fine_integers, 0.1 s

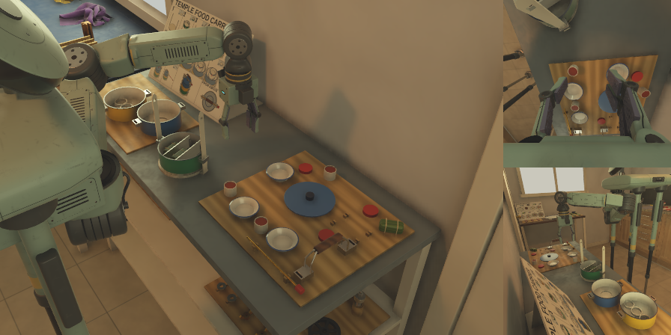R 669 139 970, 0 1 -100, 100 -9 0, 67. Base. Camera 36 -776 1742, 46 63 -63, 80 -59 0
66934,13929,96960,-23105,-21210,-76,6653,0,0,0

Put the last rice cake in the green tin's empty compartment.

69398,9294,97735,-23818,-20540,-95,6653,2,2,0
